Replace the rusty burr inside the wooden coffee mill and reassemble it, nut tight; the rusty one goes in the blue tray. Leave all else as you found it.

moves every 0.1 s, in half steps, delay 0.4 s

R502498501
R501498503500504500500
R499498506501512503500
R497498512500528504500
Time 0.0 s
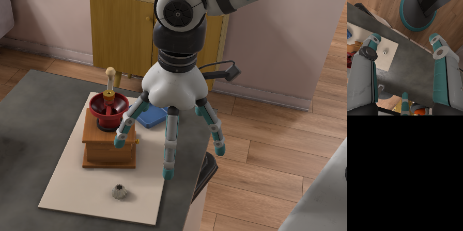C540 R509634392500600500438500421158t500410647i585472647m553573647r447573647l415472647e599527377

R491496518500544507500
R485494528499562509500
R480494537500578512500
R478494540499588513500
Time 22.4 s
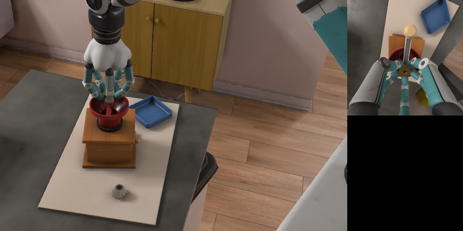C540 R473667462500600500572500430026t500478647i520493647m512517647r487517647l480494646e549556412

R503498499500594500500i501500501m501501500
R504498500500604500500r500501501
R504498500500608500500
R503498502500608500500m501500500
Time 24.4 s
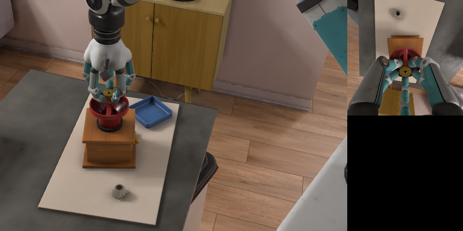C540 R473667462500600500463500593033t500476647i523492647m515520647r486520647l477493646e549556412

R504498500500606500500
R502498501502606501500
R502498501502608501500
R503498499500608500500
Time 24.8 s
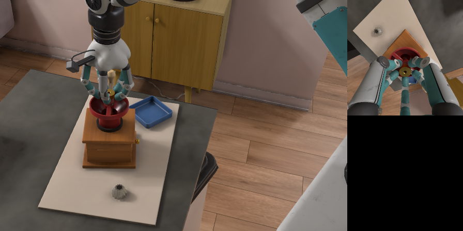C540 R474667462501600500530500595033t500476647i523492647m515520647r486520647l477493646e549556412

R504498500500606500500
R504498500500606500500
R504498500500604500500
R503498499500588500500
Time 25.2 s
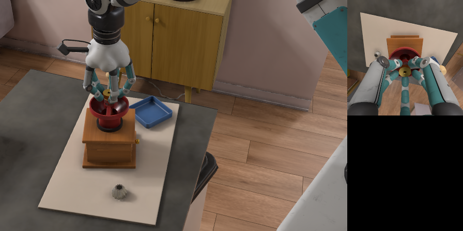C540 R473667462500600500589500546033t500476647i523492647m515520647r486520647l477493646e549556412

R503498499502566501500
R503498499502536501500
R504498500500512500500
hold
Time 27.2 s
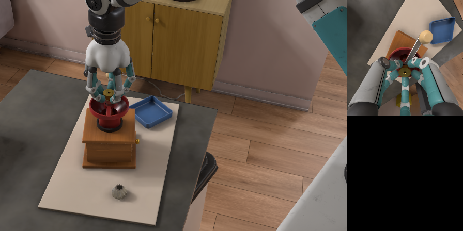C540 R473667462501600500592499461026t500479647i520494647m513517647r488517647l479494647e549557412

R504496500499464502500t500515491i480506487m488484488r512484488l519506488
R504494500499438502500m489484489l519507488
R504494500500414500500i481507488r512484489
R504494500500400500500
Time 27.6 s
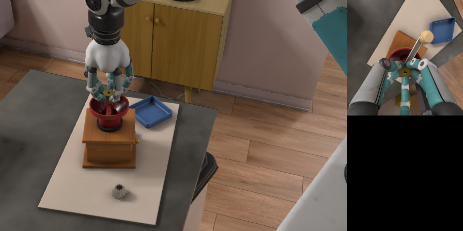C540 R473667462501600500593499464022t500481646i518494646m511516646r489516646l481494646e549557412

R504494500500394500500l519506489
R504494500500394500500
R504494500500394500500
R504494500499394502500
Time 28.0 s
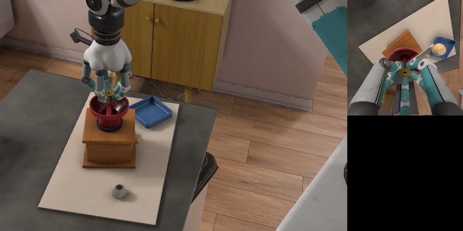C540 R473667462500600500595500531022t500481646i518494646m511515646r489515646l481494646e549556412

R504494500499394502500
R504494500500394500500
R504494500500394500500
R504494500500394500500
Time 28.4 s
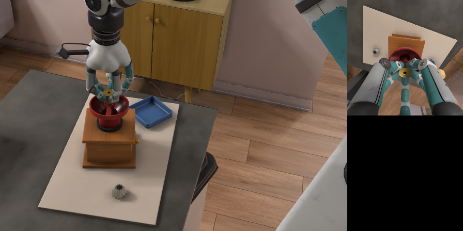C540 R473667462500600500546500589022t500481646i518494646m511515646r489515646l481494646e549556412

R504494500500394500500
R504494500500394500500
R504494500500394500500
R503494502500394500500m490483489r511483488
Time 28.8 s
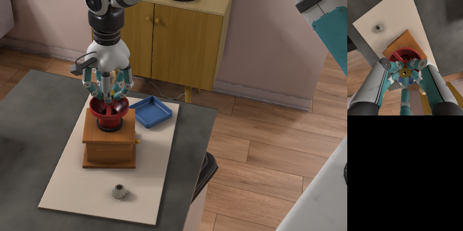C540 R473667462500600500480500598022t500481646i518494646m511516646r489516646l481494646e549556412

R503494502500394500500
R503494502500394500500
R504494500500394500500
R504494500500394500500
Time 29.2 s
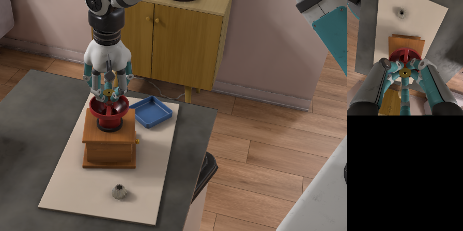C540 R473667462500600500417500556022t500481646i518494646m511516646r489516646l481494646e549556412

R503492502500394500500
R503492502500394500500
R503490502500404500500
R504490500500422500500
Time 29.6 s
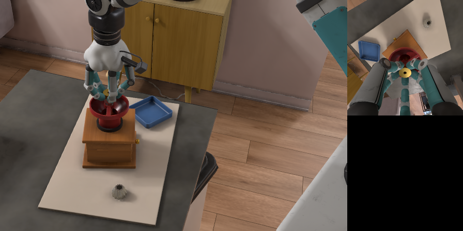C540 R474667462500600500402500481022t500481646i518494646m511515646r489516646l481494646e549556412

R504490500500448500500
R504492500500476500500
hold
hold
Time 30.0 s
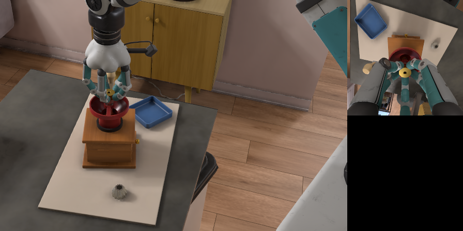C540 R473667462500600500436500423022t500481646i518494646m511515646r489516646l481494646e549556412

R503500499500500500500
R503492499
R504480500
R509470494
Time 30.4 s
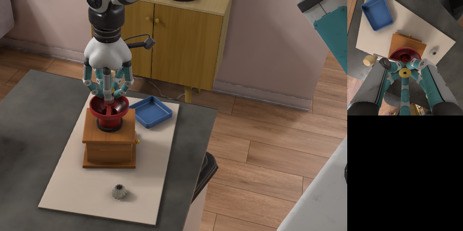C540 R474666462500600500445500417022t500481646i518494646m511515646r489516646l481494646e549556412

R517466484500502500500
R533470466500510500500
R552478443500520500500
R565496429500528500500
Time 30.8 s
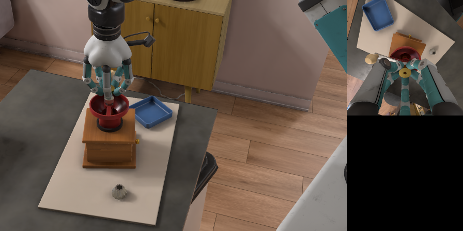C540 R474663462500600500445500417022t500481646i518494646m511515646r489516646l481494646e550554411

R566516428500534500500
R560534436500538500500
R553546444498540499500t500513493m491483489l519507488
R545554453497540501500
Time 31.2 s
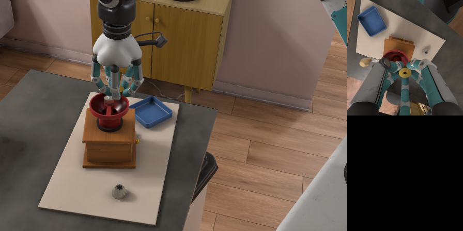C540 R483659451500600500434501425022t500481646i518494646m511515646r489516646l481494646e558545404

R539562460499538502500
R533568466500538500500
R528574470500538500500
R522582476500538500500
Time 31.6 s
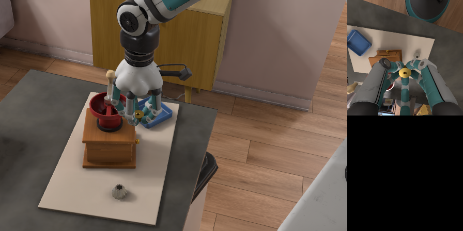C540 R495670438500600500414500450022t500481646i518494646m511515646r489516646l481495646e563541400

R520590482498538499500
R517596487500536500500
R512596491500530500500
R509584494500522500500
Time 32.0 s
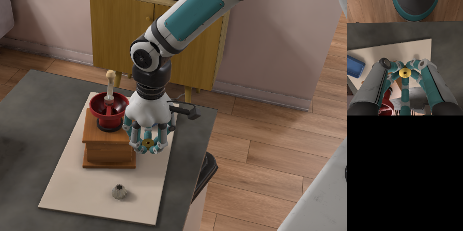C540 R500687432500600500403500476022t500481646i518494646m512515646r489516646l481495645e558544401

R504562498i481508488m490483489r510483488l519505488
R503542499
R503526499501500503500
R503514499
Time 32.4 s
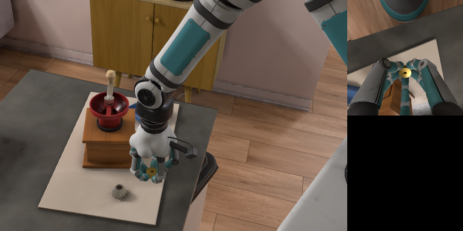C540 R502705430501600500400501494022t500481646i518494646m512515646r489516646l481495645e547554406

R503504499
hold
hold
Rt500507497i490504495m495491495r505491495l510503495
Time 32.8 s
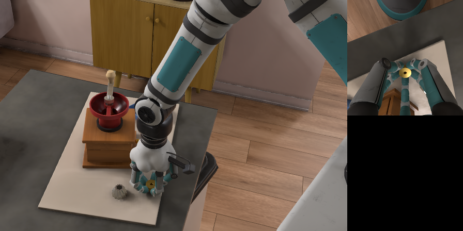C540 R502712430500600500400500496022t500481646i518494646m512515646r489515646l482494645e544559408

R503498502500502500500t500500499i499500500m500499500r500499500l501500500
Rt500499500i501500500m500501500r500501500l499500500
R503496499m500501500r500501500
Rt500500499i500500499m501501499r500501499l500500499
Rt500499499i501500499r499500499l500500499
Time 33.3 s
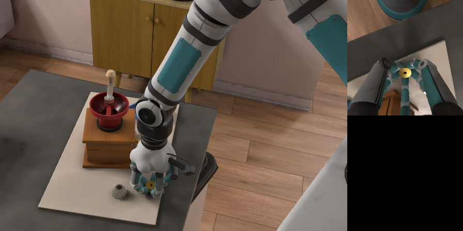C540 R502712430500600500400500496022t500481646i518494646m512515646r489516646l481494646e544559408

Rt500495500i505499500m503504500r497503500l496498500
R503498502t500492500i509497499m505506500r495506500l491497500
Rt500493501i508498501m504506501r496506501l492497501
Ri505499501l496499501
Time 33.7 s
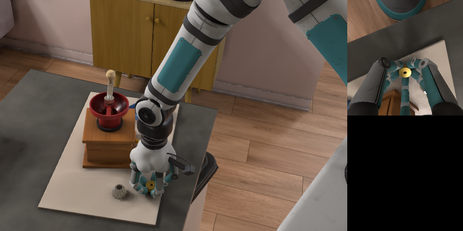C540 R502712430500600500400500497026t500479646i520493646m513517646r488518646l480494646e544559408

R503492499
R503482499r499501500
R502462501500502500500
R501438503499504502500
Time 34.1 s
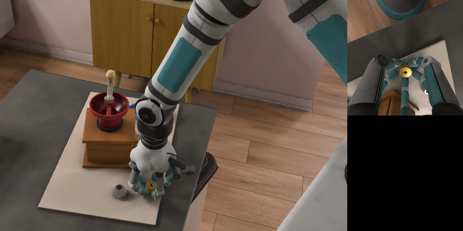C540 R502712430500600500400500497040t500472646i527491646m517522646r484522646l472491646e544559408

R499418509497508505500
R497404520495518509500
R493402531493526512500
R489410538492530514500
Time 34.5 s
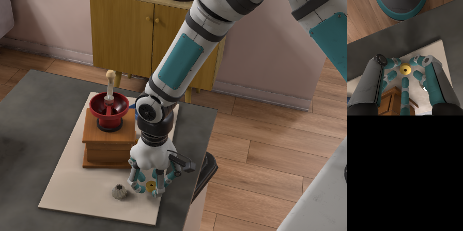C540 R502705430500600500400500498042t500471647i528491647m517523647r483524646l473491647e548554406

R486420545489532514500
R484430549487532513500
R482438552487532513500
R481446554487532513500
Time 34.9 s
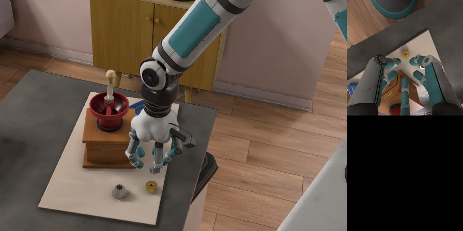C540 R500687435493600497401493512042t500471647i528491647m517523647r483524646l473491646e560544404

R482450557486532515500
R482454559484532514500
R480458563484530511500
R479460565484530511500
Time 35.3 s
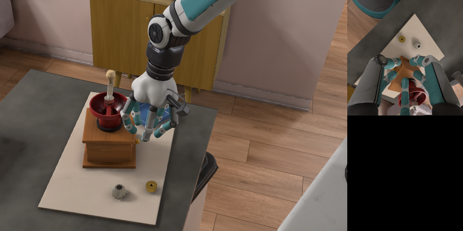C540 R496673445481598491408486536042t500471647i528491647m517523647r483524646l473491646e566541406

R476464570483530513500
R473466575483530513500
R470470583482528510500
R467474588482526510500
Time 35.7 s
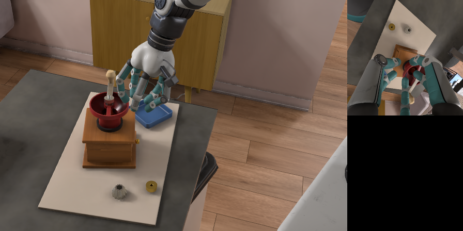C540 R490663458470594485420484558042t500471647i528491647m517523647r483524646l473491646e568543412

R471486581486520508500
R477498564492512505500
R486508538
R495512516499502502500
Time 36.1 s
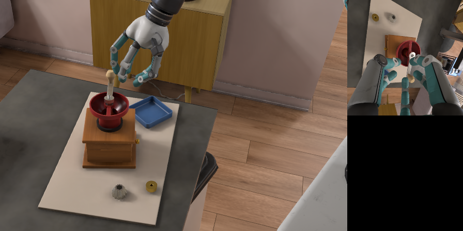C540 R482656477458589480438488577042t500471647i528491647m517523647r483524646l473491646e566550421

R501512503
hold
R503500499502500501500
hold
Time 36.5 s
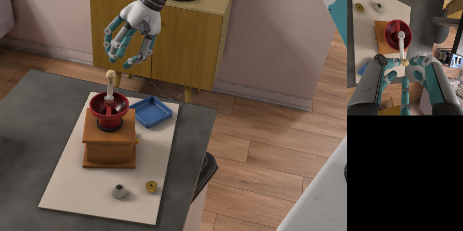C540 R478657486455587479442490581042t500471647i528491647m517523647r483524646l473491646e563556428

hold
R498504496
R493512496
R487524494498500499500
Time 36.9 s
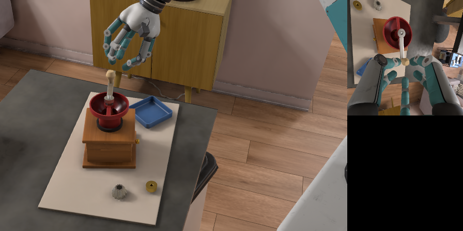C540 R478658486455587479442490581042t500471647i528491647m517523647r483524646l473491646e563557428

R482532491497500501500
R482530491
R488524493
R493516493
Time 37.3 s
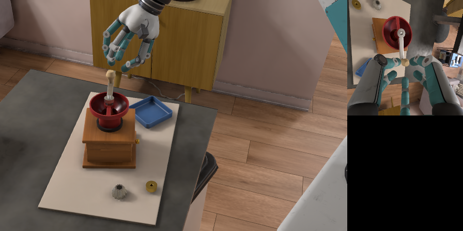C540 R477660486455587479442490581042t500471647i528491647m517523647r483524646l473491646e561559429

R496514495
hold
R500500500
hold
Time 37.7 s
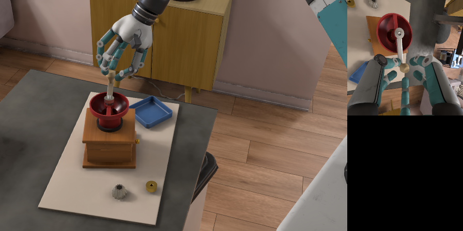C540 R473667484455586478442491581042t500471647i528491647m517523647r483524646l473491646e559562430

hold
R503498499500502500500t500502500i497500499m499499500r500499500l501500500
Rt500505500i494501499m497496500r502496500l505501500
R503498499498502499500t500508500i491503500m495493500r505493500l508503500
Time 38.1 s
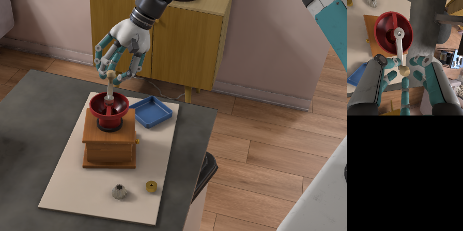C540 R473668484455586478442491581042t500471647i528491647m517523647r483524646l473491646e558562430

Rt500510500i489504500m493491500r506491500l510504500
Rt500510500i490503500m494491500r507491500l510503500
Rt500504499i495501498m497495498r503496498l505502498
Rt500506496i492503494m494492494r505493495l509503494
R503498499502500501500t500510494i487504491m492489491r508490492l514504491
